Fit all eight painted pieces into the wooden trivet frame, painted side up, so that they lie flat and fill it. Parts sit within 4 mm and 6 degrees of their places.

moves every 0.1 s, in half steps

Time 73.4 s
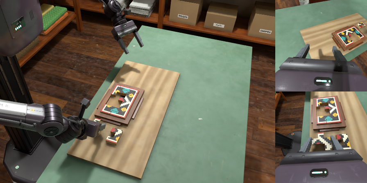C544 R462701409524570568594500466065e378611353 L500681504549564441424500435080e423609602

R496526501
R498512498
hold
R498500500
hold
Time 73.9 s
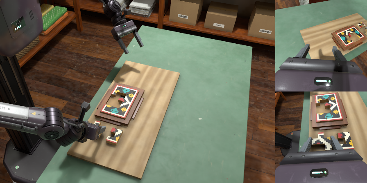C544 R462705409525569568594500466065e380612353 L500681504549564441424500435080e423609602

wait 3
L498498498
hold
L498498498
hold
hold
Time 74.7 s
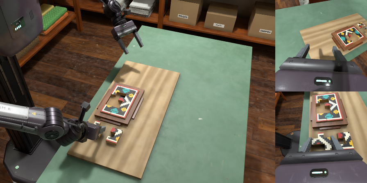C544 R462705409525569568594500466065e380612353 L500681504549564441424499435080e423609602

hold
R498502500
R498506500
R498506500
R498506500500500500510
